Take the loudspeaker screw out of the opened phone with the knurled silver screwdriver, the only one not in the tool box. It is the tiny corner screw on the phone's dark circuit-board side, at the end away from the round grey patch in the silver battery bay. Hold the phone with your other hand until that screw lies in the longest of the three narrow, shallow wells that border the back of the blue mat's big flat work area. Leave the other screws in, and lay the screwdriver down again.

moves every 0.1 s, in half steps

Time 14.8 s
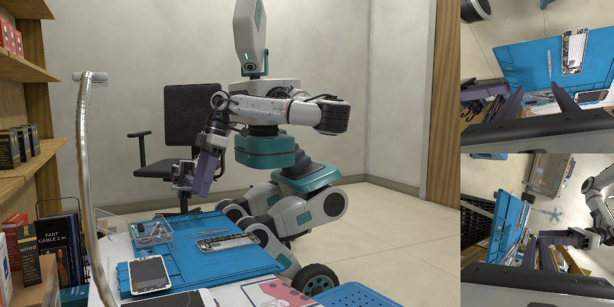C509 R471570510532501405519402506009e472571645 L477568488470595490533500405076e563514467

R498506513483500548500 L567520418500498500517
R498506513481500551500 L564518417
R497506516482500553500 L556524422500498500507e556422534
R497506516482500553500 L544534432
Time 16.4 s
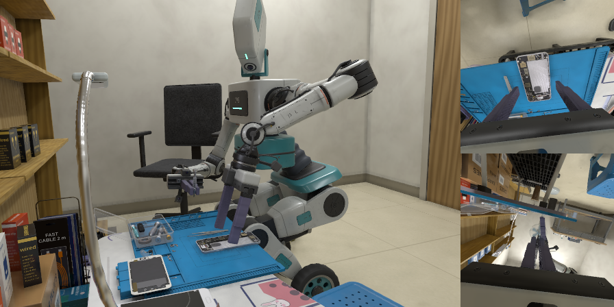C509 R469574521532500405594510532009e480577653 L494587461471595490534500406098e581491474

hold
R502500499500500500500
hold
L500506500
L500516500
L500522500
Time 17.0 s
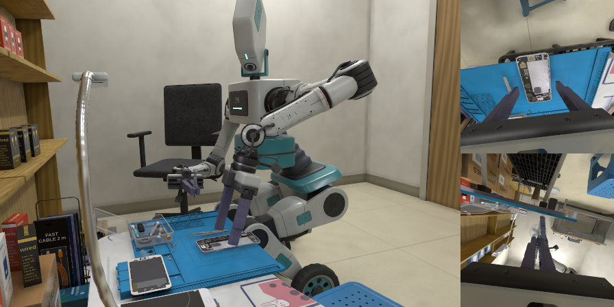C509 R469574521532500405594510532009e481577653 L494589461471595490534500406098e581492473

L500520500
L500516500
L500512500
L500508500
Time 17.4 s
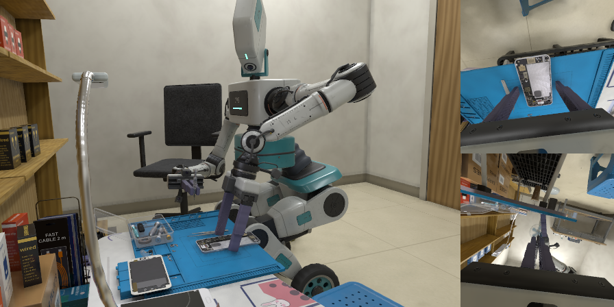C509 R469574521532500405594510532009e481577653 L494592461471595490534500406098e580493473

hold
hold
L500506500500500500474
hold
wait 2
